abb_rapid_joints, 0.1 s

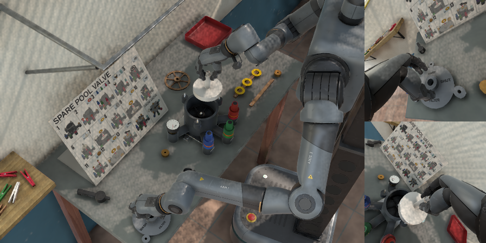R joints 26 18 -59 125 -1 -102 61, 430 40 234, -1 0 -100, 99 13 -1, 11, tips 17 34 123, 25 62 125, 6 61 125, -14 42 56. L joints -18 45 4 98 44 -44 4, 452 513 49, 0 -1 -100, -100 -9 0, 62, tips 17 -8 123, 27 -86 125, 6 -86 125, -13 -40 67. Torso joints 768. Camera 127 1063 1407, 22 -55 -80, -93 -37 0
T_ROB_R: MoveAbsJ [25.8,17.7,-59.0,124.8,-0.9,-102.5,61.3], vmax, fine, tool0;
T_ROB_R: g_MoveTo 11.1;
T_ROB_R: Set_thumb [16.9,33.7,123.4];
T_ROB_R: Set_index [24.9,61.9,124.6];
T_ROB_R: Set_middle [5.6,60.7,124.8];
T_ROB_R: Set_ring [-13.5,42.5,56.4];
T_ROB_L: MoveAbsJ [-17.7,45.1,3.6,98.1,43.7,-44.2,4.1], vmax, fine, tool0;
T_ROB_L: g_MoveTo 61.6;
T_ROB_L: Set_thumb [17.0,-7.8,123.5];
T_ROB_L: Set_index [27.1,-85.8,124.9];
T_ROB_L: Set_middle [5.6,-86.0,124.6];
T_ROB_L: Set_ring [-13.1,-40.4,66.7];
Set_torso [768.3];

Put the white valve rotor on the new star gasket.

T_ROB_R: MoveAbsJ [27.4,15.8,-61.3,119.7,0.5,-95.8,59.0], vmax, fine, tool0;
T_ROB_R: g_MoveTo 0.0;
T_ROB_R: Set_thumb [18.1,51.2,117.6];
T_ROB_R: Set_index [23.9,55.0,122.0];
T_ROB_R: Set_middle [5.6,50.5,120.6];
T_ROB_R: Set_ring [-13.4,42.2,56.7];
T_ROB_L: MoveAbsJ [-17.9,45.1,3.7,98.4,43.6,-44.2,4.2], vmax, fine, tool0;
T_ROB_L: g_MoveTo 61.8;
T_ROB_L: Set_thumb [17.1,-7.5,124.1];
T_ROB_L: Set_index [27.0,-86.0,124.9];
T_ROB_L: Set_middle [5.6,-85.6,124.6];
T_ROB_L: Set_ring [-13.1,-40.4,66.8];
